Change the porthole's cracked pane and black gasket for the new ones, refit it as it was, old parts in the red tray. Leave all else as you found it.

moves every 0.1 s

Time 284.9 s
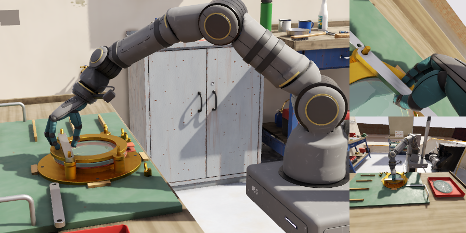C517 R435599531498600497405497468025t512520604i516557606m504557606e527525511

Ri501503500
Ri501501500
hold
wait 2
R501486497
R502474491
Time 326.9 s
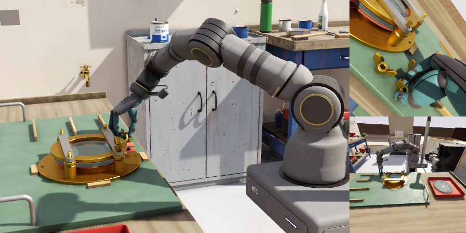C517 R465611582500600500406500467011t513526604i518548605m504550605e523540527

Rt501509498i500494498m500496499
Rt501510497i500493498
hold
Rt501511497m500495498
hold
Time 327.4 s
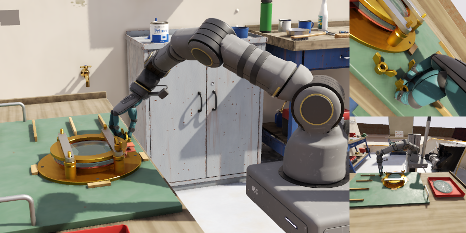C517 R465611582500600500406500467010t513526604i518548605m503550605e523540527

R501497499
R501484499
R501467499e502492496
R501449499
R501440495
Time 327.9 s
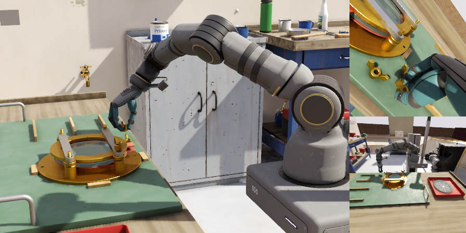C517 R465603582499600500406500467010t513526604i518548605m503549605e523537525

R496444481500499500500
R491454465500498501500
R485471448500497501500t501512496i499493497
R482485438500496501500t501513496i499492497m501494498e503481460
R481494432500496501500t501515495i499491496m501493497
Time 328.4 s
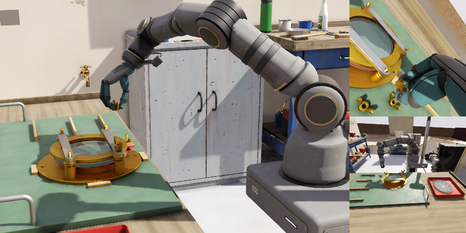C517 R460587569499600500407499464009t513526604i518547605m503549605e526527515

R480498430500496501500
R481499430500496501500
R480499430500496501500i499492497
R480499430499496501500t501513496i499493498m500494497
R480499430499496501500t500510497i500495499m500495498e506496469
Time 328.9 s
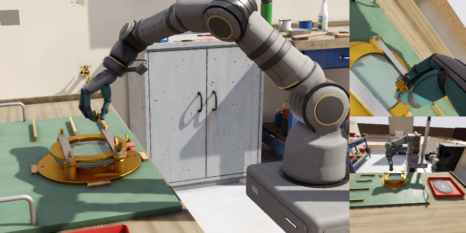C517 R451586541497600500409498459009t513526604i517547605m504549605e530521500

R480500430500496501500i500494498
R481500431500496501500
R482500437500496501500
R485503446
R490510462500497501500
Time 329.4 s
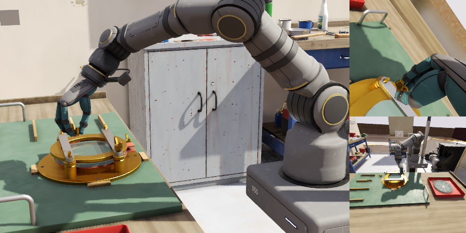C517 R443587516496600500411497455010t513526604i518547605m503549605e532521490

R495517477
R498515489
R500510496500500500500
R501504498
hold
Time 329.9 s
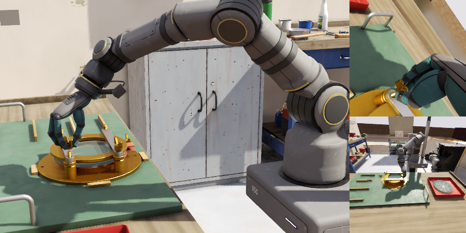C517 R441592510496600500412497453010t513526604i518547605m503549605e531522488

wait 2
R502500499
hold
R502501499
R502502499501500500500i499495498m500494497
R502503499
R501504499
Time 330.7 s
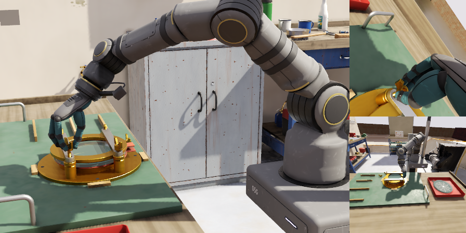C517 R442593510496600500412497453010t513526604i517547605m503549605e531522488

R501504499
R501504499
hold
hold
hold
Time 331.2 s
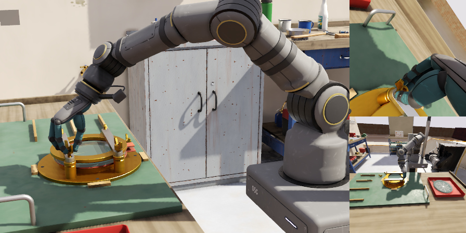C517 R442594510496600501412497453010t513526604i517548605m503549605e530523488

hold
R501502499
R501504499500501501500
R501504500500508501500e500502493
R501502500500515500500
R501500499500521500500
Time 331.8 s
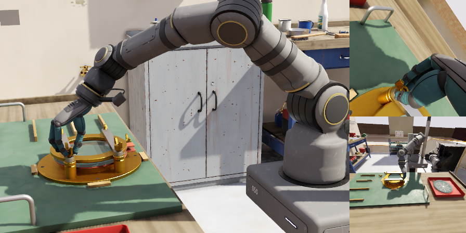C517 R441596510496600501409497459010t513526604i517547605m503549605e531523486

R501500499500523500500t500508498i500496499m501495498
R501500499500517500500t501503499i500499499m500498499
R501499500500510500500t501500500i500501500m499500500
Rt502499500i500502500m500501500
Rt502498500i500503500m500501499
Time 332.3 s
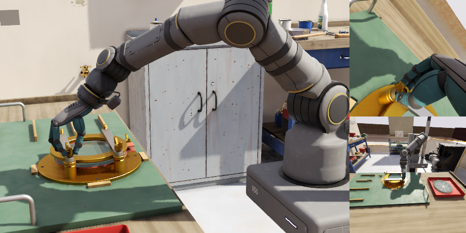C517 R441596510497600501402497479012t512524604i517548605m503551605e533522482

Rt501498500i500503500m500502499
Rt500495500i500508500m500507500
Rt500494500i500510500m500509500
hold
Rt500498500
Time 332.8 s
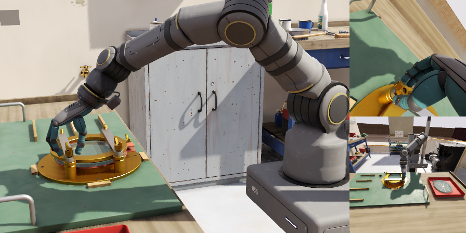C517 R441596510497600501402497479026t513519604i518557605m503558605e533522482

hold
hold
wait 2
R502485504500501500500i500501500
R504473512500502500500
R506472531500505500500
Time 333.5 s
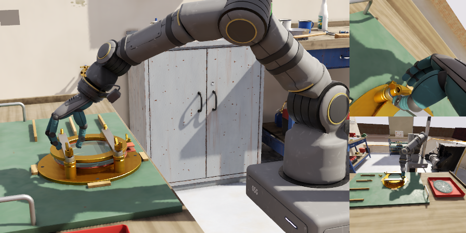C517 R441592511497600501402497480030t513518604i518560605m503560605e534521483

R509481550500507500500e495499515
R511490565500510499500e489504520
R512496571499510499500e485507524
R512498572499511499500
R513499573500511499500
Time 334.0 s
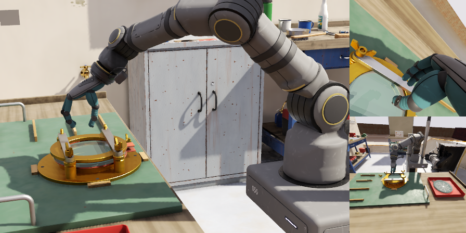C517 R445588535498600501400498492030t513518604i518561605m503560605e531521490

R513499573500511499500
R513499573500511499500
R512499573500511499500e483519537
R512501572500510500500e484522539
R511512563500509500500
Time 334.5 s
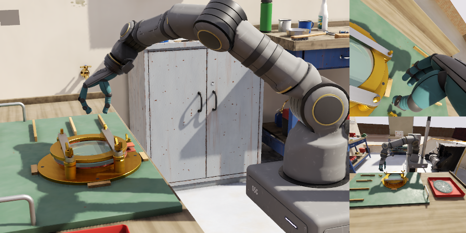C517 R449588564500600501400500507030t513518604i518561605m503560605e524527504

R510524552500508500500
R507532534
R504533518
R502524506
hold
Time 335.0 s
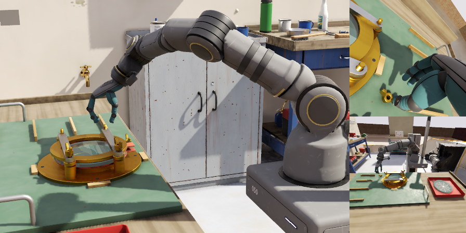C517 R452599578500600500401500514030t513518604i518561605m503560605e521534513

hold
hold
hold
hold
R503509500500496500500
R504517501499492500500
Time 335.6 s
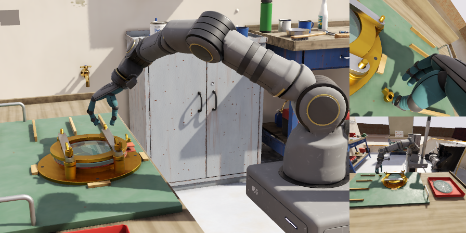C517 R452601578500600500401500512030t513518604i518561605m503560605e521535513

R504523502499492500500
R503522501
R503521500
R502519499
R502513500
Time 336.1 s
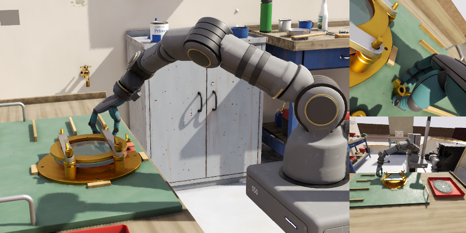C517 R453610579500600500400500506030t513518604i518561605m503560605e520538517

R501507499
hold
Rt500503500i500499500m501498500
Rt500505500i500496500m501496500
hold
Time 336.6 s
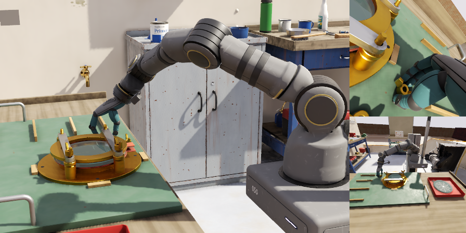C517 R453611579500600499400500506025t513521604i518559605m504558605e519539517

Rt500504500m500496500
Rt500504500i500497500m500496500
Ri500497500m500496500
Rt500503500i500497500m500496500
Rt500504500i500497500m500496500
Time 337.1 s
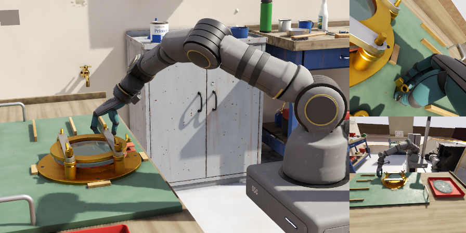C517 R453611579500600499400500506015t513526604i518554605m504552605e519539517

Rt500504500i500497500m500496500
Rt500499500i500497500m500501500
Ri500496501
hold
Ri500495500
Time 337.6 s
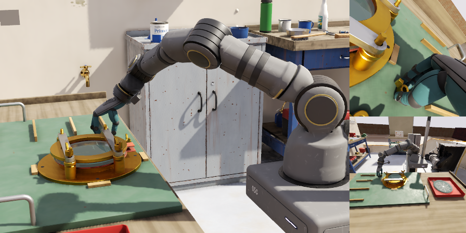C517 R452611579500600499400500506014t513525605i518550606m504553605e519539517

Ri500493499
Rt500504499i500496499
Rt501509498i500496498m500498500
Rt501510497m500498499
Ri500495498
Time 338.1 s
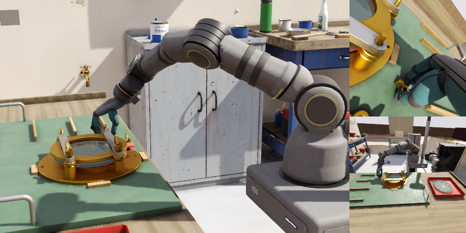C517 R453611579500600499400500506011t512527604i518548605m504552605e519539517

Rt501508498i499493498m500498499
Rt501509498i499492497m500497499
Rt502510497i499491497
Rt502511497
hold
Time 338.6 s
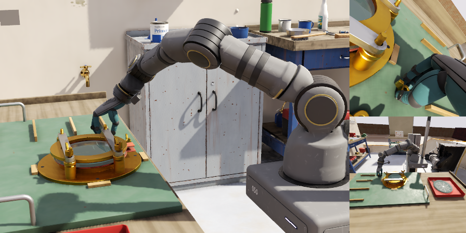C517 R453611579500600499400500506010t512527604i518547605m503552604e519539517

R502497500
R502484499
R501468499e503492496
R500451497e505487494
R496442493t502511497m500497499e506486492
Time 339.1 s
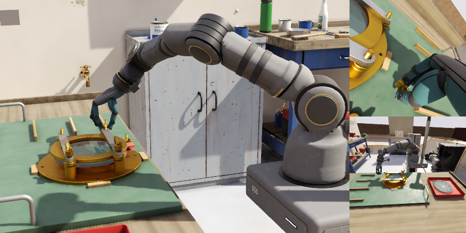C517 R452601578500600500400500506009t512528604i518547606m503552605e520536516

R486450480t502512496i499491496
R474463466
R464480455t502513496i499490496m500496499
R459490449501500500500t503514495i499490496
R458496448t503514495m501495498
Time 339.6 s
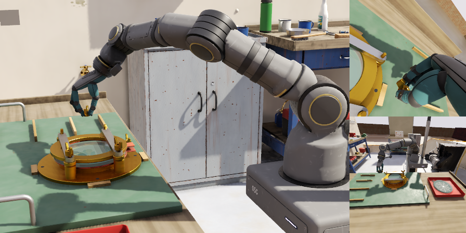C517 R442590566500600500400500506008t513529604i518546605m503552605e521533509

R461499450i499490496
R468504459501500501500t502514495m501494497
R477508470e491515489
R487507482
R494504491
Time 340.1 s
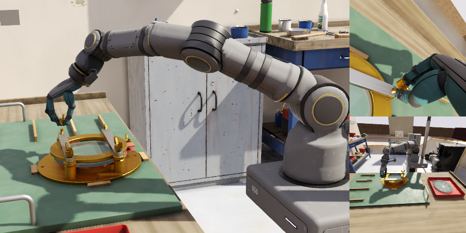C517 R429592551500600501400500506007t513529604i518546605m504551604e517538503

hold
hold
hold
R502500498
R502500498501501501500
R502501498
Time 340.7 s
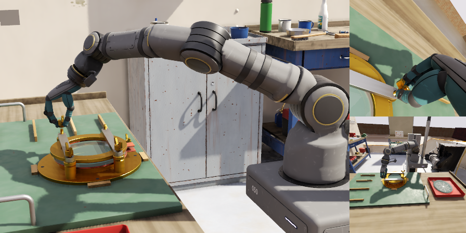C517 R429592551499600501400499507007t513529604i518546605m504551604e517538503

R501502498501500501500
R501503499501500501500
R501504499
R502504499
R502504499
